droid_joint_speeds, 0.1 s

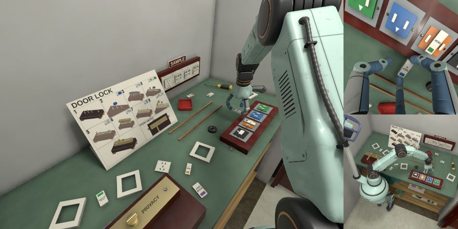R joints 49 43 81 1 45 -144, 377 -478 73, 1 -13 -99, -7 99 -13, 49, tips 0 -29 145, 30 14 146, -32 15 146. Torso joints 288. Base. Camera 65 182 547, 65 -48 -60, -63 -77 -6

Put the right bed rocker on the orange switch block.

[0.31, -0.23, 0.51, 0.15, -0.22, -0.46, 0.76, 0.000, 0.000, 0.000, 0.000, 0.000, 0.000, 0.000, 0.000, 0.000, 0.000, 0.000, 0.000, 0.00]
